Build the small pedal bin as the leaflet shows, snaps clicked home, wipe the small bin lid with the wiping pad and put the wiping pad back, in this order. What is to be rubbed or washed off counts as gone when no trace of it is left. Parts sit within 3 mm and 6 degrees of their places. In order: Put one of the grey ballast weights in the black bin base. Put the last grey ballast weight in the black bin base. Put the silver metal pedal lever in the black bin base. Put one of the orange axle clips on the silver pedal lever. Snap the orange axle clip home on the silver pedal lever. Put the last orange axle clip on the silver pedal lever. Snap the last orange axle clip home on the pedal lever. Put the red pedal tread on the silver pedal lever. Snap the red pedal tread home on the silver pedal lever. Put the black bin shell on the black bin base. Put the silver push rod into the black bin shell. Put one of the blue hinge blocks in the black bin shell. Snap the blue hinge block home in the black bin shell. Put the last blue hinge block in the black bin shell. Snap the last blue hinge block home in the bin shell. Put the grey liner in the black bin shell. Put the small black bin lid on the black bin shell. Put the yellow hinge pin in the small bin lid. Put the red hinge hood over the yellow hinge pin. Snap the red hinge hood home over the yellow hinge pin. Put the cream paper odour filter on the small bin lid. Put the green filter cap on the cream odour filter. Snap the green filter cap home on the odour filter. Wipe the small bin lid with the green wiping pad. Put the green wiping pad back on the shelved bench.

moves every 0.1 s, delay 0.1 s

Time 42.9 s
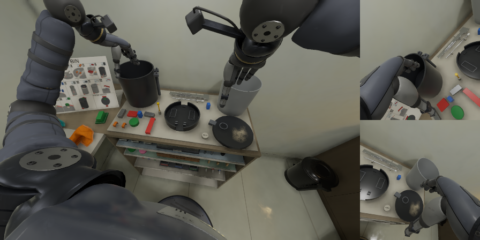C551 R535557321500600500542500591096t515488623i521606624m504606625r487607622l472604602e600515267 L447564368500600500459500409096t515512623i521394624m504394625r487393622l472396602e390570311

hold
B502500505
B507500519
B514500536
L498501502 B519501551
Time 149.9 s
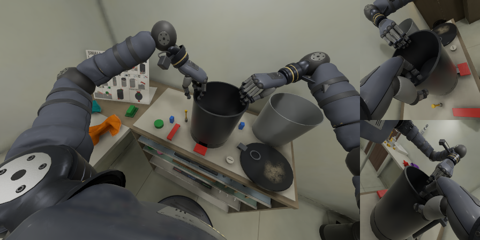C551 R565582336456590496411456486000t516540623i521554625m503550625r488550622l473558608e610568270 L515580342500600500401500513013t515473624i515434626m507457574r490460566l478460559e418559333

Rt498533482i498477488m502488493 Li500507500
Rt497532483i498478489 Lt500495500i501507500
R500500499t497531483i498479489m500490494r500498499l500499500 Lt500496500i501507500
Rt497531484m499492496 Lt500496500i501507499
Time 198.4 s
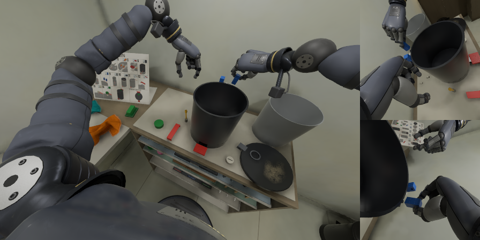C551 R561570362511580558413479545003t515535624i515561625m507545563r490543556l478542551e619531256 L509568363499600500401499513028t515483625i515423625m507457574r490460566l479461559e422551335

R500505500e498497501
R499502499500500500500e499499501
R498501499e499499501
R497500499e499499501
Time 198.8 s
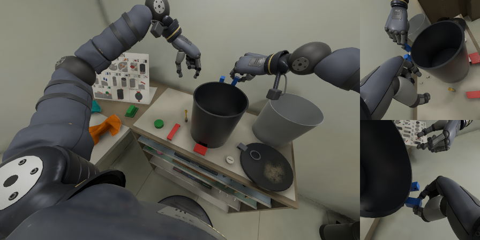C551 R561572362512581558413480546003t515535624i515561625m507545563r490543556l478542551e618531257 L509568363499600500401499513028t515483625i515423625m507457574r490460566l479461559e422551335

R496500499500500499500
R497501498501500495500
R497502498503500492500
R496503499503500491500
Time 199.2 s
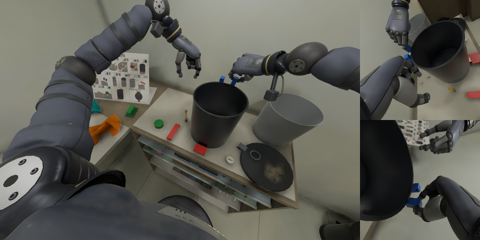C551 R559573361516579559412484545003t515535624i515561625m507545563r490543556l478542551e617529257 L509568363499600500401499513028t515483625i515423625m507457574r490460566l479461559e422551335

R497503499503500491500t503518494
R498502499503500492500
R498502499502500493500
R498503499501500494500
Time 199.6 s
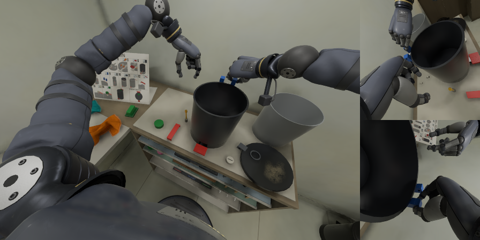C551 R559574361526574562411493545003t515535624i516561625m507545563r490543556l478542551e615524258 L509568363499600500401499513028t515483625i515423625m507457574r490460566l479461559e422551335

R499505499501500496500
R499503500501500498500e498497501
R500501500
hold
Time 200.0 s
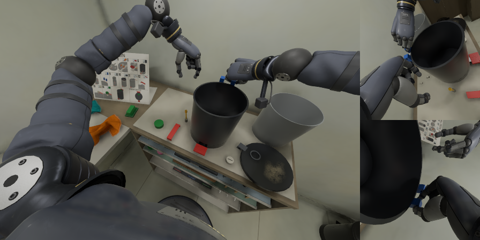C551 R558575361530572563411497545003t515535624i516561625m507545563r490543556l478542551e613523259 L509568363499600500401499513028t515483625i515423625m507457574r490460566l479461559e422551335

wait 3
R501501500
hold
hold
Rt501509497i501491497
